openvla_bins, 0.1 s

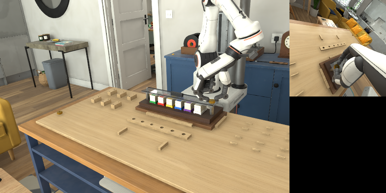R 269 20 1009, 7 93 36, -99 4 9, 6, tips 24 45 155, 25 85 156, 9 61 100, -14 57 89, -30 56 80. Base. Camera 1358, -7 -93 -37

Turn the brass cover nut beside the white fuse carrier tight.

129 128 127 130 167 144 0 128 128 128 128 127 127 128 128 128 128 129 127 128 128 127 128 128 128
